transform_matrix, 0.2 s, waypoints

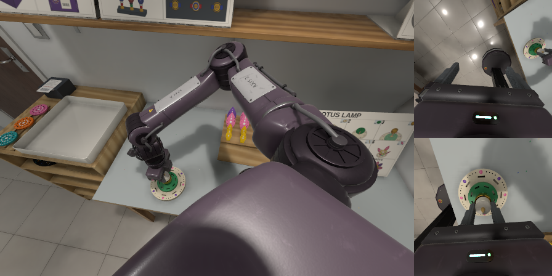R 418 -118 96, 0 0 -100, 59 -81 0, 35. L 428 280 422, 0 0 -100, 0 -100 0, 110. Base. Head -45 54. Camera 108 -51 714, 42 -42 -81, -71 -71 0
right matrix: 0.805 0.593 -0.003 0.418 0.593 -0.805 -0.002 -0.118 -0.004 0.000 -1.000 0.096; gripper: 0.035
left matrix: 1.000 0.000 -0.002 0.428 0.000 -1.000 -0.001 0.280 -0.002 0.001 -1.000 0.422; gripper: 0.110
base: 0.000 0.000 0.000
head: -0.786 0.934

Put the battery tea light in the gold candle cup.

right matrix: 0.805 0.593 -0.002 0.417 0.593 -0.805 -0.002 -0.118 -0.003 0.000 -1.000 0.088; gripper: 0.001
left matrix: 1.000 0.000 -0.002 0.428 0.000 -1.000 -0.001 0.279 -0.002 0.001 -1.000 0.422
head: -0.785 0.934
